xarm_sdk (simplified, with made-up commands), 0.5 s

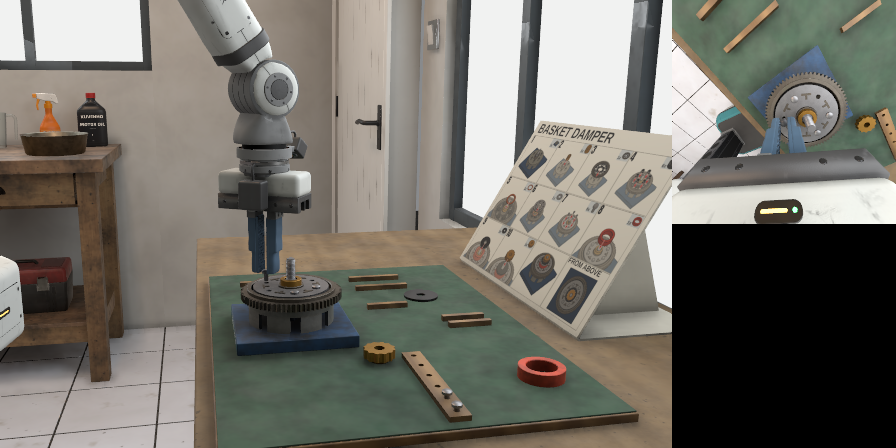R 447 267 922, 0 -1 -100, 94 -34 0, 10. Base. Camera 522 -593 1155, 2 98 -21, 100 -2 0
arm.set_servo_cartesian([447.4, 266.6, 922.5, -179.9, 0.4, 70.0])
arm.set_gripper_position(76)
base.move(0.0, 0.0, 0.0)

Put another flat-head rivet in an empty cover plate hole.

arm.set_servo_cartesian([447.8, 267.0, 913.6, -179.8, 0.4, 69.9])
arm.set_gripper_position(0)
base.move(0.2, 0.0, 0.0)
